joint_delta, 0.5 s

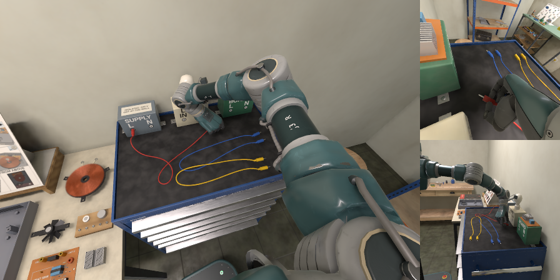R joints 88 25 -124 62 -91 88 9, 607 -274 979, 31 -18 -93, -79 -59 -15, 1, tips 17 34 106, 18 57 108, 7 44 67, -9 40 60, -21 40 54. Torso joints 852. Base. Head -25 52. Camera 123 -35 1567, 56 -26 -79, -42 -91 0

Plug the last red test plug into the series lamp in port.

R533517500579487505508499t501505498i501495497m500501496r499502497l500501498 B500500500
